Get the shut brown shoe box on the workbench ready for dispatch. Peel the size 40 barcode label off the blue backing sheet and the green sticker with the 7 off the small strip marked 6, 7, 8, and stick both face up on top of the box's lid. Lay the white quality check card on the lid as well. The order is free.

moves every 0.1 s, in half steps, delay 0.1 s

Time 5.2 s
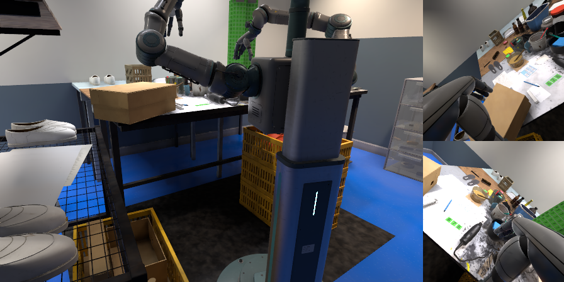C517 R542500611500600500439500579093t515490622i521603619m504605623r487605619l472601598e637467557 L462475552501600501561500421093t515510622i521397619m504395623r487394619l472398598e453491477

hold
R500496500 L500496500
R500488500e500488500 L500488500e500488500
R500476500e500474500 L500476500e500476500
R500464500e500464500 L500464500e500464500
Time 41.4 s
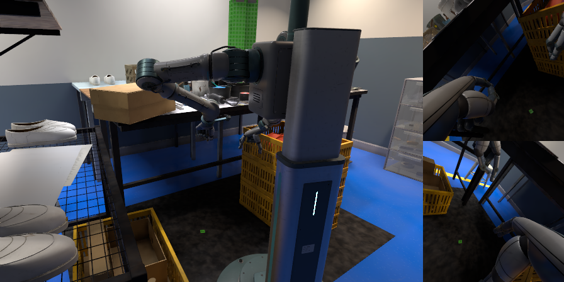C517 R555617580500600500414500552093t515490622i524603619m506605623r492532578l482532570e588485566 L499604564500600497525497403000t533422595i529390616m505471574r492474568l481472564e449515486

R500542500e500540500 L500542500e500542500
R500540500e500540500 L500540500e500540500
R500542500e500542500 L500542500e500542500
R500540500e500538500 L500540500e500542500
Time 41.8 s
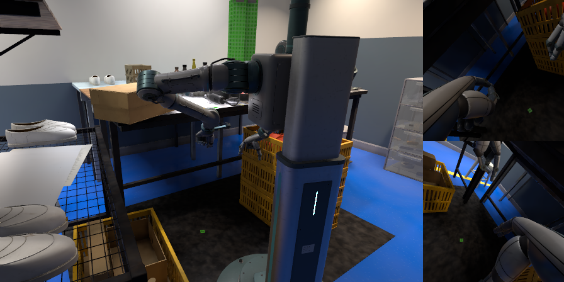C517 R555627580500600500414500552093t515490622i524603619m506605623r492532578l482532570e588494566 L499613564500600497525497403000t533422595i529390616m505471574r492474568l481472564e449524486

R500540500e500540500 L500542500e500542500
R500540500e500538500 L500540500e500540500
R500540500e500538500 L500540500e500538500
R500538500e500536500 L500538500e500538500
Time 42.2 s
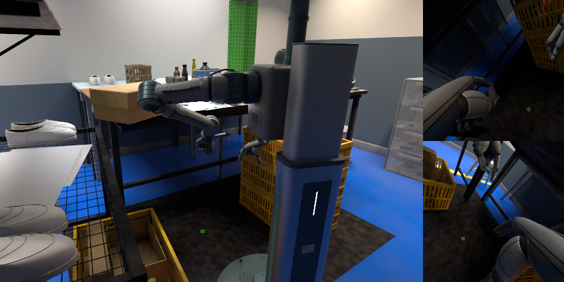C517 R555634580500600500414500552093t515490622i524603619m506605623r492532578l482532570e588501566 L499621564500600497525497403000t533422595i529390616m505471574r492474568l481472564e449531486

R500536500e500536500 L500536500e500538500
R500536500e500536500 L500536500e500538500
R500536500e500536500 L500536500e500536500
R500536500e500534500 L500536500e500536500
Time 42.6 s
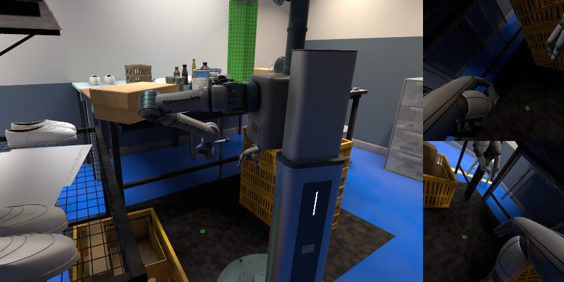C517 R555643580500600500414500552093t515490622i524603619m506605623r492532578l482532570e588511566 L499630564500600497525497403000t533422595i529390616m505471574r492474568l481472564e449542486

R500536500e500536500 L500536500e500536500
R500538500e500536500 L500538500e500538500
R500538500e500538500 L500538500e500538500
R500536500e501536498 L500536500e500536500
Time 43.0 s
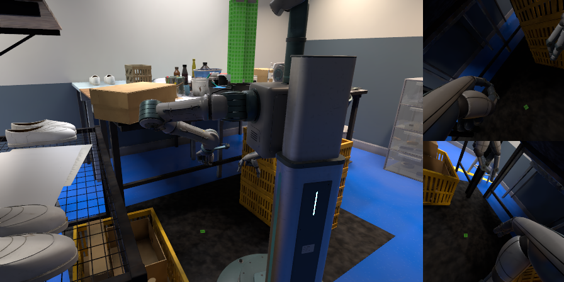C517 R555651580500600500414500552093t515490622i524603619m506605623r492532578l482532570e588519566 L499639564500600497525497403000t533422595i529390616m505471574r492474568l481472564e449550486

R500532500e502532497 L500532500e499538494
R500524500e502524497 L500524500e500534493
R500514500e501514498 L500514500e500520497
L500508500
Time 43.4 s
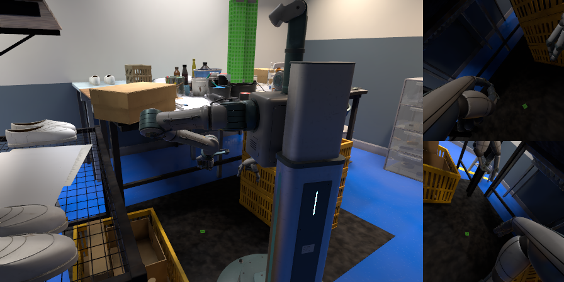C517 R555657580500600500414500552093t515490622i524603619m506605623r492532578l482532570e588525566 L499644564500600497525497403000t533422595i529390616m505471574r492474568l481472564e449556485

hold
R500502500
hold
hold
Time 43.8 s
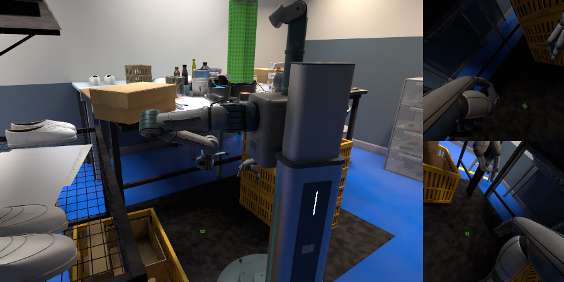C517 R555657580500600500414500552093t515490622i524603619m506605623r492532578l482532570e588525566 L499644564500600497525497403000t533422595i529390616m505471574r492474568l481472564e449556485

hold
R500504500 L500504500
R500512500e500512500 L500510500e500512500
R500522500e500520500 L500520500e500522497
R500530500e501528498 L500530500e500532497
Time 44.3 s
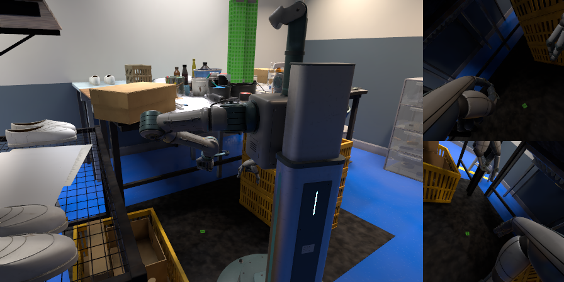C517 R555660579500600500414500552093t515490622i524603619m506605623r492532578l482532570e588528566 L499647564500600497525497403000t533422595i529390616m505471574r492474568l481472564e449559485

R500536500e501536498 L500538500e500538500
R500544500e500544500 L500544500e500544500
R500552500e499552502 L500552500e500546503
R500556500e498554503 L500556500e501546506
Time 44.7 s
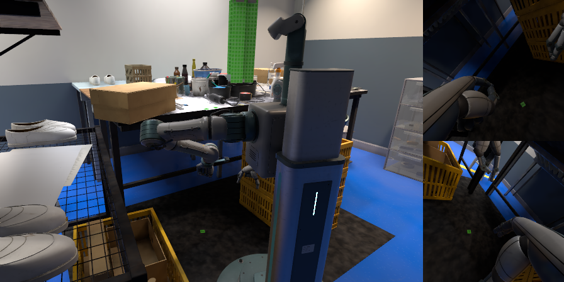C517 R555668580500600500414500552093t515490622i524603619m506605623r492532578l482532570e588534566 L499655564500600497525497403000t533422595i529390616m505471574r492474568l481472564e449566485

R500550500e499548502 L500548500e500544503
R502544501e500542500 L500544500e500542500
R501544498e500544500 L500544500e500544500
R500544500e500542500 L500544500e500544500
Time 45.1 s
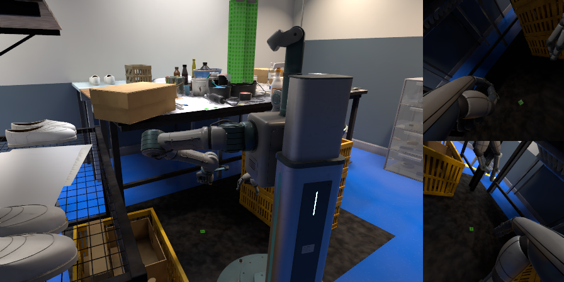C517 R555680580500600500414500552093t515490622i524603619m506605623r492532578l482532570e588548566 L499667564500600497525497403000t533422595i529390616m505471574r492474568l481472564e449578486

R500544500e500542500 L500544500e500544500
R500540500e500538500 L500540500e501542498
R500538500e500536500 L500536500e500538500
R500536500e501536498 L500536500e500538500
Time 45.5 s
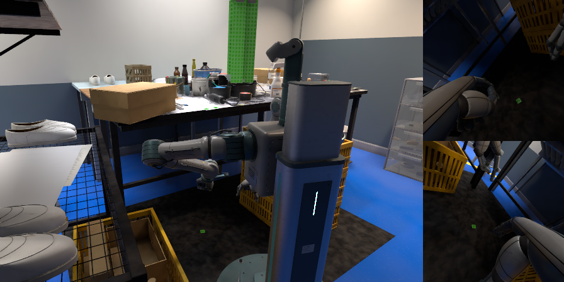C517 R555688580500600500414500552093t515490622i524603619m506605623r492532578l482532570e588555566 L499675564500600497525497403000t533422595i529390616m505471574r492474568l481472564e449585486

R500540500e501540498 L500542500e500542500
R500546500e500546500 L500546500e500546500
R500548500e500546500 L500546500e500546500
R500544500e500542500 L500544500e500544500
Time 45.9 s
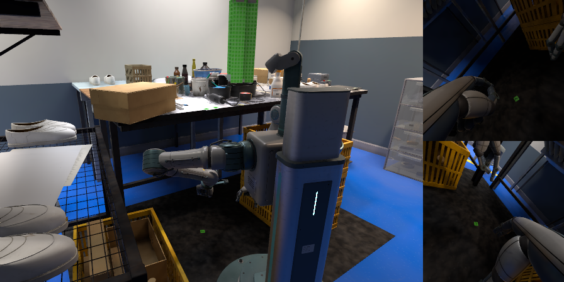C517 R555699580500600500414500552093t515490622i524603619m506605623r492532578l482532570e588567566 L499686564500600497525497403000t533422595i529390616m505471574r492474568l481472564e449597486

R500540500e500540500 L500540500e500542500
R500540500e500538500 L500540500e500542500
R500542500e500540500 L500542500e500542500
R500542500e500542500 L500544500e500542500
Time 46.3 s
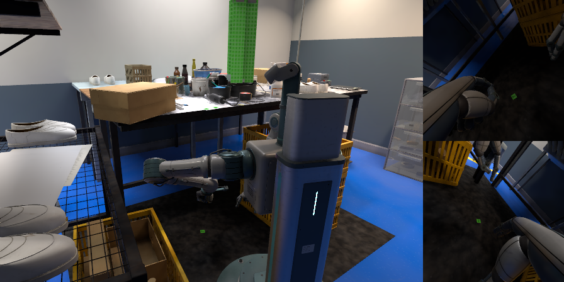C517 R555708580500600500414500552093t515490622i524603619m506605623r492532578l482532570e588576566 L499695564500600497525497403000t533422595i529390616m505471574r492474568l481472564e449606486

R500540500e500540500 L500540500e500540500
R500540500e500540500 L500538500e500540500
R500542500e500540500 L500540500e500542500
R500540500e501538498 L500540500e500542497
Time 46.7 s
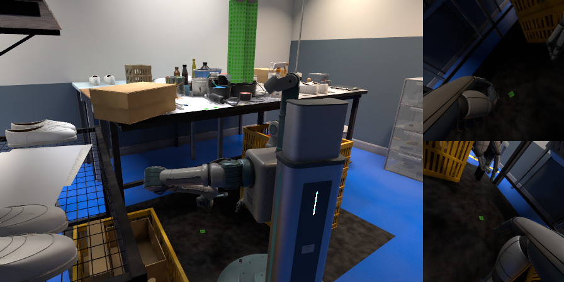C517 R555717580500600500414500552093t515490622i524603619m506605623r492532578l482532570e588585566 L499704564500600497525497403000t533422595i529390616m505471574r492474568l481472564e449615486

R500532500e502530497 L500532500e499540494
R500522500e502522497 L500522500e499530494
R500512500 L500512500e501518498
L500506500e500506500
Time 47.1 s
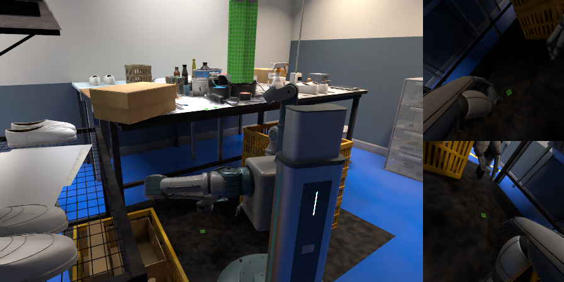C517 R555722580500600500414500552093t515490622i524603619m506605623r492532578l482532570e588589566 L499709564500600497525497403000t533422595i529390616m505471574r492474568l481472564e449621485

Le500500503
hold
hold
hold
hold
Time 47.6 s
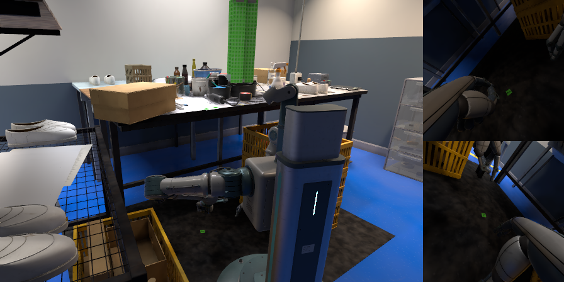C517 R555722579500600500414500552093t515490622i524603619m506605623r492532578l482532570e588590566 L499709564500600497525497403000t533422595i529390616m505471574r492474568l481472564e449621485

Lt499510510i497501501m500500501
Lt495528522i492503502m501498505r500499502l501499501
Lt489565529i492505503m501495509r500498504l501499502
Lt485573519i492506502m501496508r499496508
Lt488554508i493504501m500496506l501497505
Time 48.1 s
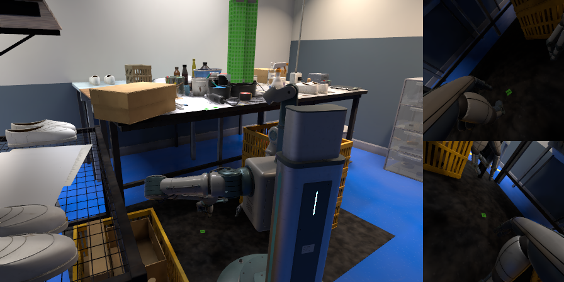C517 R555722579500600500414500552093t515490622i524603619m506605623r492532578l482532570e588590566 L499709564500600497525497403016t527461621i521394618m506468581r492473571l481471566e449621485

Lt491535497m500496505
Lt495516498r500499502
Lr500499501
L499504504t499499500i500502501
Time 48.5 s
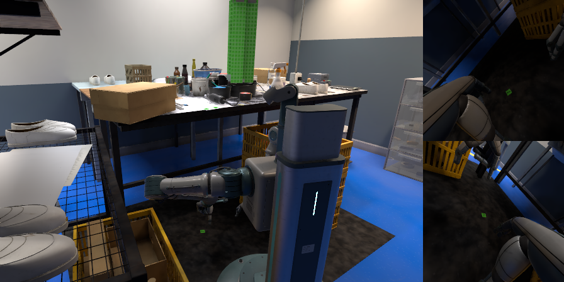C517 R555722579500600500414500552093t515490622i524603619m506605623r492532578l482532570e588590566 L499709564500600497525497403064t515509622i515396618m506463587r491469577l481468570e449621485

L497516518t500490501i500508502m500501498r500500499l501500500
L494532533500502500500t500496499i500504501m500501500r500499500l501499501
L490548549503504500500t500498499i500503501
L488560562503504500500t500499499i500506502m500500501
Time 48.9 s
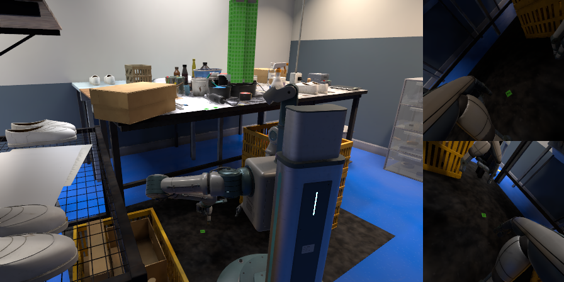C517 R555722579500600500414500552093t515490622i524603619m506605623r492532578l482532570e588590566 L498714569500600497524497403055t515503623i515402620m506464586r491469578l482468570e450623490

L489564568t500496500
L489562568503504500500t500492499i499508501r500501500
L487562567504504501500t500491495
L487564567t500492494i500506493
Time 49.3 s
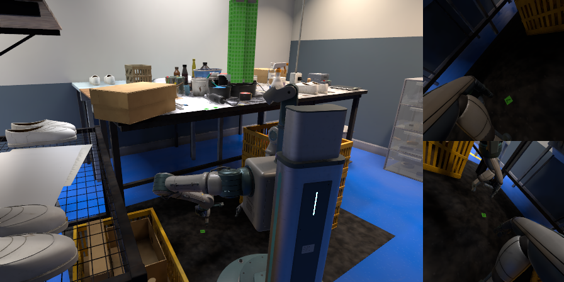C517 R555722579500600500414500552093t515490622i524603619m506605623r492532578l482532570e588590566 L496728584501600498521498402046t515498622i515409622m506464587r491468579l482468571e454628504

L488566565503502500500t500491488
L487570560503504500500t501490488i502511484r500500499
L487576552t500495492
L489576546502500501500t501495495i501509491
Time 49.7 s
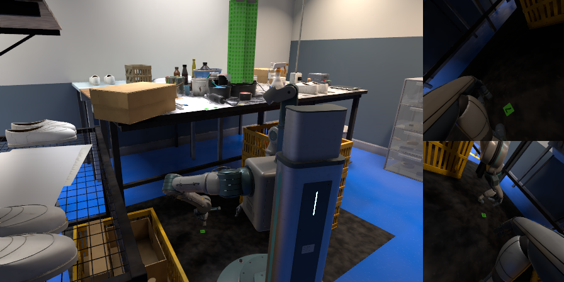C517 R555722579500600500414500552093t515490622i524603619m506605623r492532578l482532570e588590566 L493745599501600499519499402027t516485608i516421608m506464587r491469579l482468571e465638519

L491560533t500495497i500503497
L495542521t500495499
L499522509t500491498i501507498m500501497r500501496l501501498
Lt500499500i500502500m500499500r500500499l501500500
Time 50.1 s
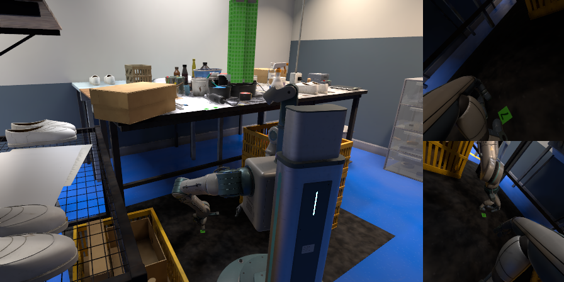C517 R555722579500600500414500552093t515490622i524603619m506605623r492532578l482532570e588590566 L492755604500600500519499402019t516479606i517425605m506464586r491469578l482468570e472644524

Li500500501m500499501l500500501
Lt500503500i499497501m500499502
Li500498500
hold
hold
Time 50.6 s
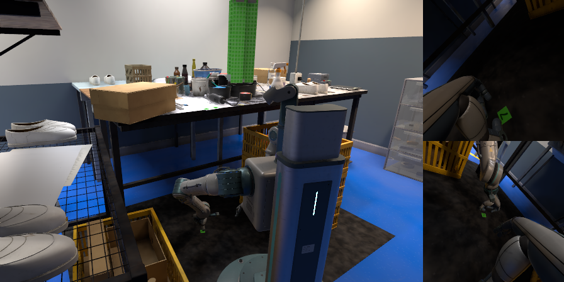C517 R555722579500600500414500552093t515490622i524603619m506605623r492532578l482532570e588590566 L492755604500600500519500402021t516479605i517424605m506464587r492469578l482468571e472645524

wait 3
L499514502
L499528502
L502532501
L502528501
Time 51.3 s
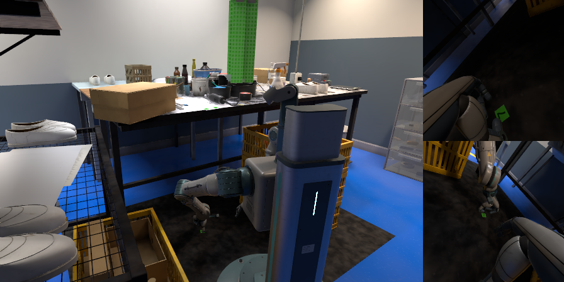C517 R555722579500600500414500552093t515490622i524603619m506605623r492532578l482532570e588590566 L492759604500600500519500402021t516479605i517424605m506464587r492469578l482468571e475648525

L500518500
hold
hold
hold
L500506500
